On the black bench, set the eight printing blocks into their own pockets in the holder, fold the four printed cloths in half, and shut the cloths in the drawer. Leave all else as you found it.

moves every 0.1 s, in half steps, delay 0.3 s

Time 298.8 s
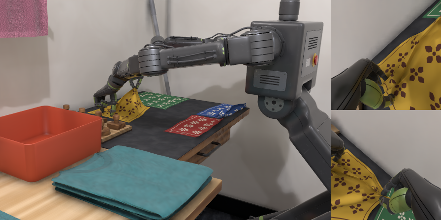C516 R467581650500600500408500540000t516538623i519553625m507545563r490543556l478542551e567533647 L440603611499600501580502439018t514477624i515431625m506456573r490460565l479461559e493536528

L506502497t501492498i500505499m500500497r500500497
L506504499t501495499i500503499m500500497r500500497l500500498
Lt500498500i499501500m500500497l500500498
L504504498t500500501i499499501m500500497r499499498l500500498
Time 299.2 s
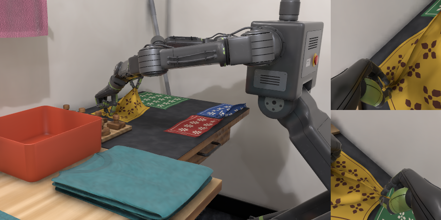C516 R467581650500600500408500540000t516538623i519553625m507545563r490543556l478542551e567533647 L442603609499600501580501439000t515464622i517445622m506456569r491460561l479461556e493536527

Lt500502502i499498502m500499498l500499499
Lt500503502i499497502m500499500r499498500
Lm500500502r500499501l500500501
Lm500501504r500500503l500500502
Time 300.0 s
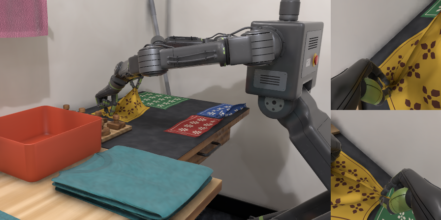C516 R467581650500600500408500540000t516538623i519553625m507545563r490543556l478542551e567533647 L442603610499600501580502439000t515463623i516444624m507456567r490459560l478460554e492536527

Ll501499498
Lm500500497r500499497l500499498
Lt501489496i501510496
Li501511496m500499498l500499498
hold
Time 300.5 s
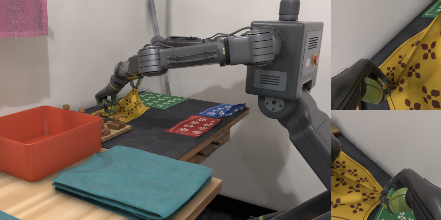C516 R467581650500600500408500540000t516538623i519553625m507545563r490543556l478542551e567533647 L442603610499600501580502439000t515462623i517445624m507456566r490458559l479460554e492535527

Lm500499499r500499499
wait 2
Lt501487495i502513495
L504504497
L504502497
L504500497
L505496495
L504492497
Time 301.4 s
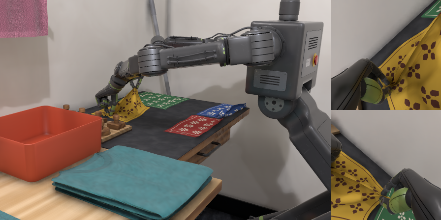C516 R467581650500600500408500540000t516538623i519553625m507545563r490543556l478542551e567533647 L442603610499600501580502439000t515462623i516445624m507455563r490457556l478458551e492535527

L504488498
L502484498t501486495
L502480498i502514494
L504478498
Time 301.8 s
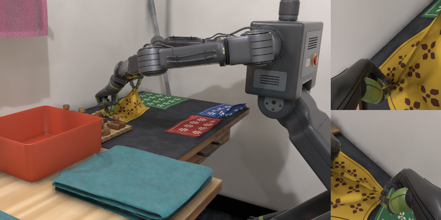C516 R467581650500600500408500540000t516538623i519553625m507545563r490543556l478542551e567533647 L442602609499600501580501439000t515462623i516445624m507455563r490457556l478458551e492535526

L504478498
L504478497
L502476496
L502476496
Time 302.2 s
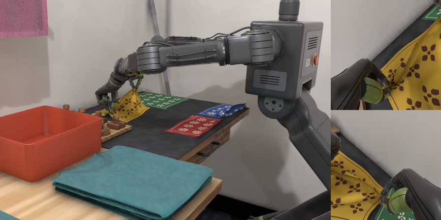C516 R467581650500600500408500540000t516538623i519553625m507545563r490543556l478542551e567533647 L442599609499600501580501439000t515462623i516445624m507455563r490457556l478458551e492533525

hold
hold
L502498500
hold
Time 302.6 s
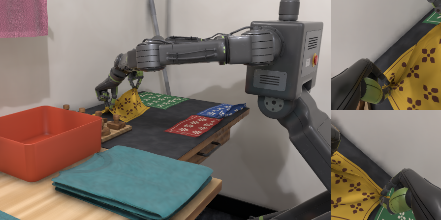C516 R467581650500600500408500540000t516538623i519553625m507545563r490543556l478542551e567533647 L442595608499600501580501439000t515462623i516445624m507455563r490457556l478458551e491531523

hold
hold
R504494500 L504490498
R506492501 L506484499
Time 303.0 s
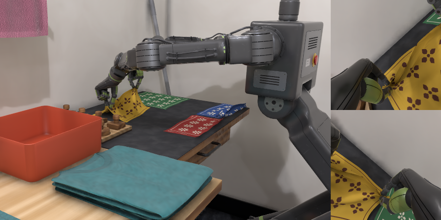C516 R467581650500600500408500540000t516538623i519553625m507545563r490543556l478542551e567533647 L442594608499600501580501439000t515462623i516445624m507455563r490457556l478458551e491531523

R510488499 L509478495
R515486496 L511472493
R519484494 L513468491
R521486494 L518468488
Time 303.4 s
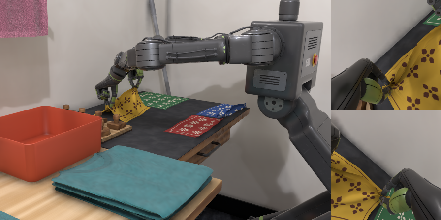C516 R467581650500600500408500540000t516538623i519553625m507545563r490543556l478542551e567533648 L443593608499600501580501439000t515462623i516445624m507455563r490457556l478458551e491530523

R523486491 L522470486
R525484491 L522468485
R527484489 L526470485
R530484487 L528470483
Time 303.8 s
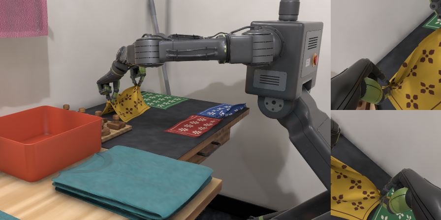C516 R470578649499600500408499540000t516538623i519553625m507545563r490543556l478542551e570533651 L445587606499600501580501439000t515462623i516445624m507455563r490457556l478458551e490527519

R532486486 L530468483
R534486486502500502500 L530470481
R536486484 L533470480500500500500
R536486482 L535470480
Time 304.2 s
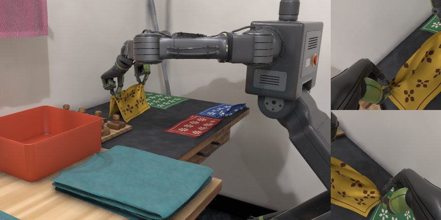C516 R476575646499600500408499540000t516538623i519553625m507545563r490543556l478542551e574532656 L450581603499600501580501440000t515462623i516445624m507455563r490457556l478458551e490524513

R534486484e516492516 L533472480
R530488487 L528474483
R524490489 L524480487
R519492492 L517488490
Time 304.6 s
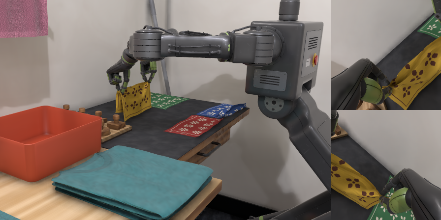C516 R483572643498600501408498540000t516538623i519553625m507545563r490543556l478542551e579533661 L457575598499600501580502440000t515462623i516445624m507455563r490457556l478458551e490521507

L511492495
R504496498
hold
hold
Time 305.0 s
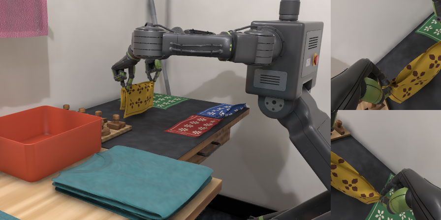C516 R488571640498600501408498540000t516538623i519553625m507545563r490543556l478542551e582532663 L462571595499600501580502440000t515462623i516445624m507455563r490457556l478458551e491519503

hold
hold
hold
hold
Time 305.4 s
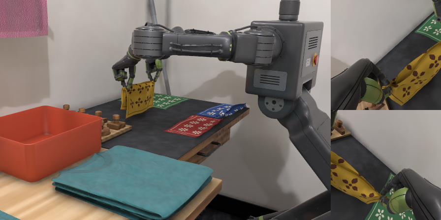C516 R488571640498600501408498540000t516538623i519553625m507545563r490543556l478542551e582531664 L462571595499600501580501440000t515462623i516445624m507455563r490457556l478458551e491519503

hold
hold
hold
hold
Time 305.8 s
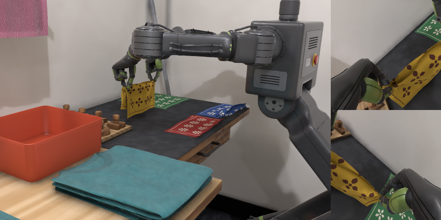C516 R488571640498600501408498540000t516538623i519553625m507545563r490543556l478542551e582531664 L462571595499600501580501440000t515462623i516445624m507455563r490457556l478458551e491519503

hold
hold
hold
hold
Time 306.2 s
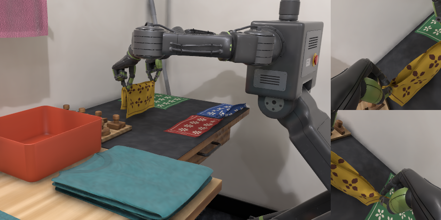C516 R488571640498600501408498540000t516538623i519553625m507545563r490543556l478542551e582531664 L462571595499600501580501440000t515462623i516445624m507455563r490457556l478458551e491519503

hold
hold
hold
hold
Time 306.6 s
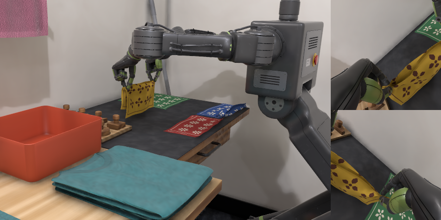C516 R488571640498600501408498540000t516538623i519553625m507545563r490543556l478542551e582531664 L462571595499600501580501440000t515462623i516445624m507455563r490457556l478458551e491519503

R508502497 L508500497
R515504494 L515504492500500502500
R521508490 L520508488
R526512485502500502500 L524512487502500502500
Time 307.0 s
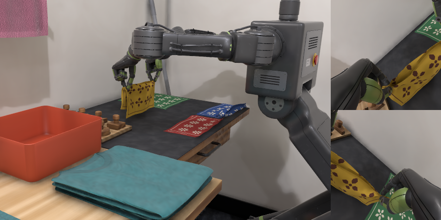C516 R488571640498600501408498540000t516538623i519553625m507545563r490543556l478542551e582531664 L462571595499600501580501440000t515462623i516445624m507455563r490457556l478458551e491519503

R528520483 L528518485
R530526485502500502500 L530524483502500502500
R530526485 L528526483502500502500
R528526483502500502500 L528526483502500502500
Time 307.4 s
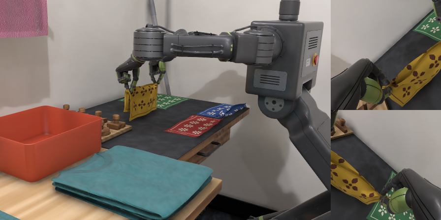C516 R493573637497600502408497540000t516538623i519553625m507545563r490543556l478542551e584533665 L466573593497600502580503439000t515462623i516445624m507455563r490457556l478458551e491520500

R528526485 L528526483502500502500
R530528483502498502500 L528526485502500504500
R528526483e515512508 L530526485
R528526485500500502500e513512506 L530526483502500502500
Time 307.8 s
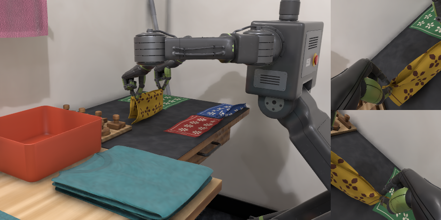C516 R499580634496600503408495540000t516538623i519553625m507545563r490543556l478542551e588537667 L472580589496600503579505440000t515462623i516445624m507455563r490457556l478458551e492523496

R528526485502500504500e514516504 L528526483502500502500
R530526483 L528526485502500504500
R530526483502500502500 L528526483
R528526483502500502500 L528526483502500502500
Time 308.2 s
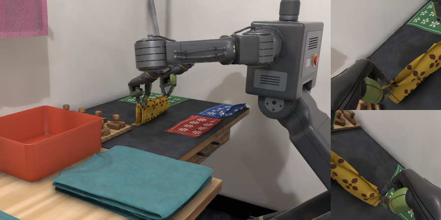C516 R504586631494600504408493539000t516538623i519553625m507545563r490543556l478542551e591541668 L478586586493600504579508440000t515462623i516445624m507455563r490457556l478458551e493526493

R528526483502500502500 L528526483502500502500
R528528485502500502500 L530526485502500504500
R530528485502500502500 L530526485
R530526485502500504500 L528526485502500502500
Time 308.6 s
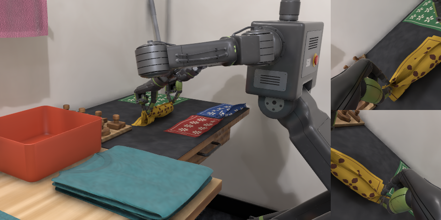C516 R510592627491600505408490539000t516538623i519553625m507545563r490543556l478542551e594545669 L484592582491599505579510440000t515462623i516445624m507455563r490457556l478458551e494530491

R526522485 L524522485502500502500
R522520486 L524520487
R517516490502500500500 L517516490500500502500
R513510493502500502500e504504500 L513510493
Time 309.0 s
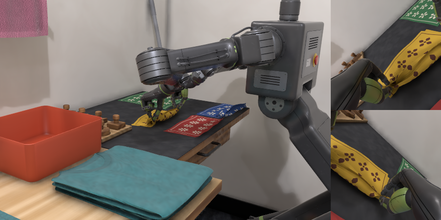C516 R516598624489599506409487539000t516539623i519553625m507545563r490543556l478542551e597550668 L490598579489599507579513440000t515462623i516445624m507455563r490457556l478458551e495534489

R509506495e500498500 L508506497
L504500498
hold
hold
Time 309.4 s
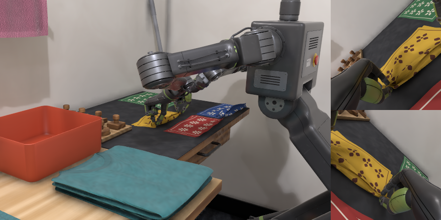C516 R519602622488599507409486539000t516539623i519553625m507545563r490543556l478542551e598552668 L493602577488599507579514440000t515462623i516445624m507455563r490457556l478458551e496537488

Ri500487494 Lt502487495i503513495
Rt500506497i499495497m499500502r500499502l500499501 L502498500t501494498i501506498m500500502r499501502l500501501
Rt500491500i498510500m499499506r500498506l500499503 Lt500509501i499491501m500503504r500501503l500501503
Rt500481501i498520501m500499509l501498507 Lt499519501i498481501m500501509r500502508l501503506
Rt500480502i498521502m500499505 Lt499520501i498479501r500502507l501502507
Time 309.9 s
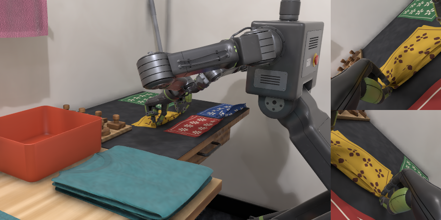C516 R519602622488599507409486539000t515539623i517553624m507545563r490543556l478542551e598552668 L493602577488599507579514440000t516462623i517445624m507455563r490457556l478458551e496537488

Ri499513501m500500502r500500502 Lt500513500i499487500m499499505
Rt500495500m500500502r500500502l500500502 Lt500505500i500496500r500501503
Rm500500504r500500502l500500502 Lt500501500m500500502
R504498500r500500502
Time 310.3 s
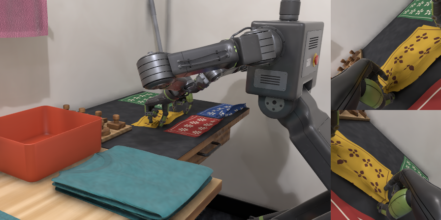C516 R519602622488599507409486539022t515521624i515573625m506544571r490541562l479539557e598552668 L493602577488599507579514440023t515479624i515426626m507456572r490459564l479461558e496537488

Rr500500502
L504498498
R504498498
R504496497 L504496497
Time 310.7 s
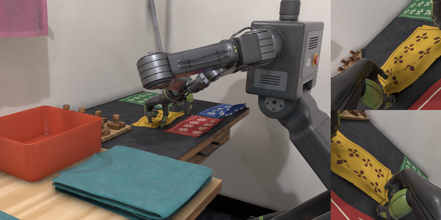C516 R520602622488599507409486539026t515519624i515576626m506543574r490541565l479539560e599552668 L493602577488599507579514440026t515482624i515425626m506456574r490460566l479461559e496537488

R506496497 L506494497
R506494497 L508494497
R506492497 L506492497
R506488497 L506488499
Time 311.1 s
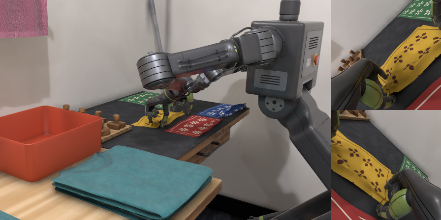C516 R520602622488599507409486539026t515518624i515576626m506543574r490541565l479539560e599552668 L494602576488599507579514440026t515482624i515425626m506456574r490460566l479461559e496537488

R506482499 L506480499e498488502
R504476500 L504476498e498486500
R500468502 L500470500e498484498
R498464502 L498464502e498482498
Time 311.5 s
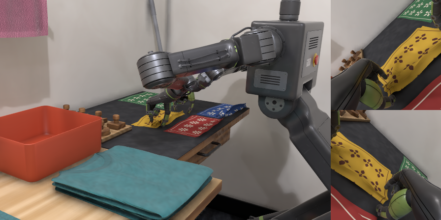C516 R521600621488599507409486539026t515518624i515576626m506543574r490541566l479539560e599552668 L495600576488599507579514440026t515482624i515425626m506456574r490460566l479461559e496536487

R498476502 L498476502
R500490500
hold
hold
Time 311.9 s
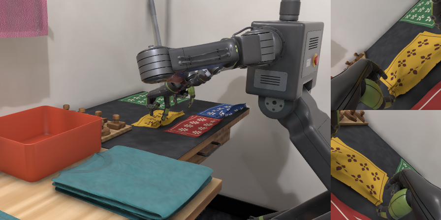C516 R521594621488599507409486539026t515518624i515576626m506543574r490541566l479539560e598549669 L494593576488599507579514440026t515482624i515425626m506456574r490460566l479461559e495533487

L496498503t500494500i500506500
L487500507498500496500t500488500i500512500
L479502510495500491500t500488500i500512500
L475502511493500489500t500497499i500504499
L475504511493500489500t501492498i501509497m500500498r500499498l500499499
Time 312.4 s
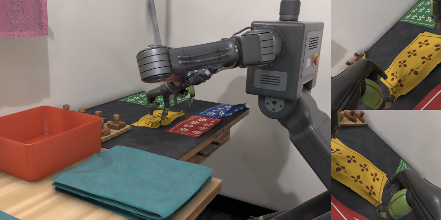C516 R521593621488599507409486539026t515518624i515576626m506543574r490541566l479539560e598549669 L494594576488599507579514440024t515481624i515426626m506456574r490460566l479461559e495532487

L472504513495500489500t500499500i500503500m499500500r500499500l500500501
L475508511495500491500t501494499i501508499m500500499r500500499l500500499
L479514510495500491500t501490497i502511497m500500497r500500497l500500497
L483518506497500494500t500500501i499500500m500500501r500500501l501500500
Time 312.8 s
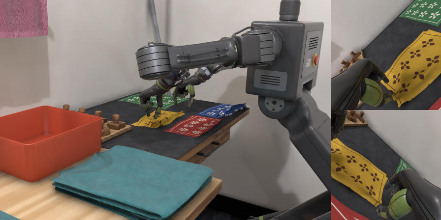C516 R521593621488599507409486539026t515518624i515576626m506543574r490541566l479539560e598549669 L488595578496600502580505440008t515470623i516438624m506456574r490460566l479461559e494531489

L489518505497500496500t499504502i499492502r500500502l500500502
L494516503t499506502m500500502l500500502
L496512503i499495501l500500501
L500506502500500500500
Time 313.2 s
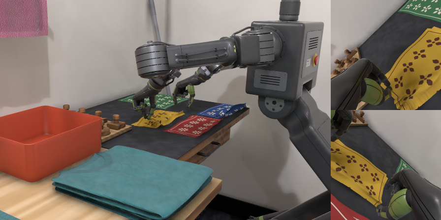C516 R521593621488599507409486539026t515518624i515576626m506543574r490541566l479539560e598549669 L483598580503600499580497439000t516462622i517447623m506456572r490460564l479461557e493530491

hold
hold
L502498500
L502502500
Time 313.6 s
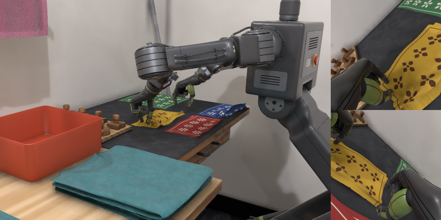C516 R521593621488599507409486539026t515518624i515576626m506543574r490541566l479539560e598549669 L482601581504600498580496440006t515468624i515438625m506456574r490460566l479461560e493532493

L502508500
L502506500
L502502500
L502500498
L502502498
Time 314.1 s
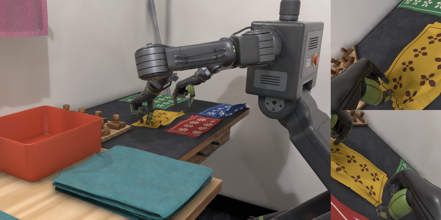C516 R521593621488599507409486539026t515518624i515576626m506543574r490541566l479539560e598549669 L482602581504600498580496440006t515468624i515438625m506456574r490460566l479461560e493532493

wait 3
L502500500
L500500502
L498500504i500498501
L495500505
L493500507
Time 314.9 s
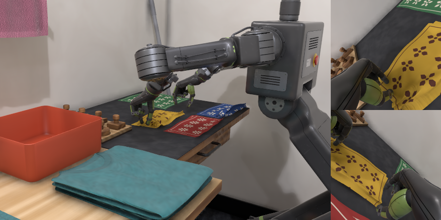C516 R521593621488599507409486539026t515518624i515576626m506543574r490541566l479539560e598549669 L482603581504600498580496439005t515468624i515439625m506456574r490460566l479461560e493532493

L493500507i499496501
L493500507i499495501
L491500507i499494501
L491500507
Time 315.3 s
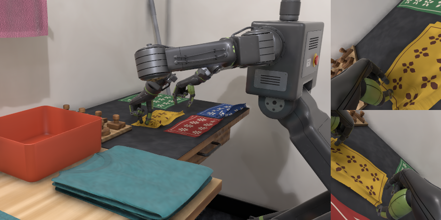C516 R521593621488599507409486539026t515518624i515576626m506543574r490541566l479539560e598549669 L481603582504600498580496440005t515468624i516441625m506456574r490460566l479461560e493532494

L491500507i499494501
L493500507i499494501
L493500505i499494501
L496500503i499493501
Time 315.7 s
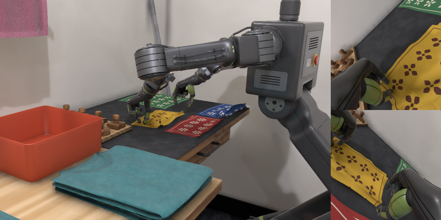C516 R521593621488599507409486539026t515518624i515576626m506543574r490541566l479539560e598549669 L479603584504600498580496440005t515468624i516440625m506456574r490460566l479461560e493532496

L496500503
Li499494502
Lt500499500i499497501
Lt501493499i501505499m500500499r500500499l500500499
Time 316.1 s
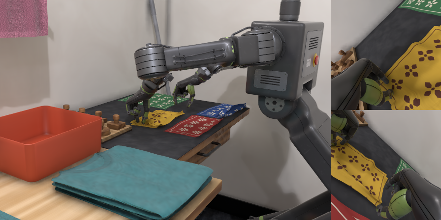C516 R521593621488599507409486539026t515518624i515576626m506543574r490541566l479539560e598549669 L477603585504600498579496439006t515468624i515439625m506456574r490460566l479461560e492532497

Lt501487497i502511497m500500497r500500497l501500497
Lt500502500i500499500m500500501r500501500l501500500
Lt499507501r500500501l500500501
Li498492502m500500502
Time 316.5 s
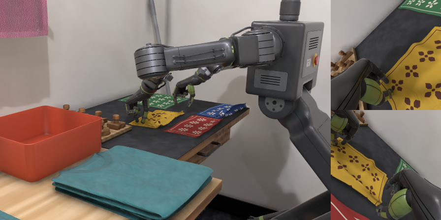C516 R521593621488599507409486539026t515518624i515576626m506543574r490541566l479539560e598549669 L477603585504600498579496439004t515466624i515438625m506456574r490460566l479461560e492532497

Li499493502
Li499493502
hold
hold
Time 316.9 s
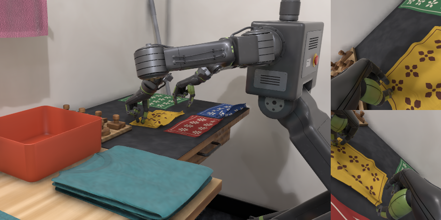C516 R521593621488599507409486539026t515518624i515576626m506543574r490541566l479539560e598549669 L477603585504600498579496439004t515468624i516441624m506456574r490460566l479461559e492532497

Li498494501
L500498500i498493501
L500494500
L500488500
L500478500
L500468502i500503499
L498462504502502502500i501505499
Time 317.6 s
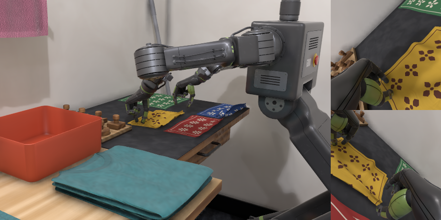C516 R521593621488599507409486539026t515518624i515576626m506543574r490541566l479539560e598549669 L477602585504600498579496439008t515469624i515435626m506456574r490460566l479461559e492532497

L496464503502502504500
L496470503502500504500
L498480502
L500490502502500502500
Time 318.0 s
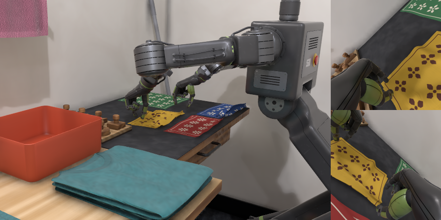C516 R521593621488599507409486539026t515518624i515576626m506543574r490541566l479539560e598549669 L476597586503600498579496439008t515469624i515436626m506456574r490460566l479461559e492530496

hold
hold
hold
B506501492
